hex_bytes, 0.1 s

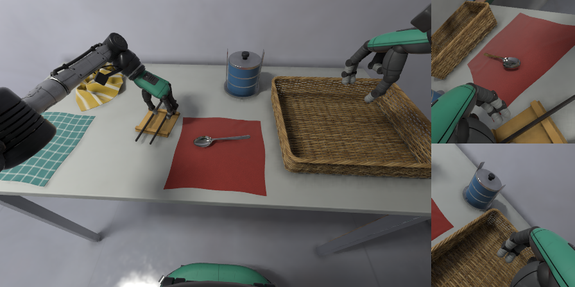R 309 248 348, 0 100 0, -21 0 98, 51, tips 15 14 124, 24 80 125, 6 80 126, -10 40 66, -22 39 60. L -182 439 476, -1 100 0, -97 -1 25, 34, tips 15 -22 124, 24 -72 125, 6 -71 125, -10 -40 66, -21 -39 59. Base. Head 3 46. Camera 490, 0 79 62, 100 1 0

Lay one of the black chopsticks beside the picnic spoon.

80080080080080080077A8008008008008008008008008008008008008008008007F9801822800800800AFE7FF7E77FF80080080080080E800800800800800800800800800800800800
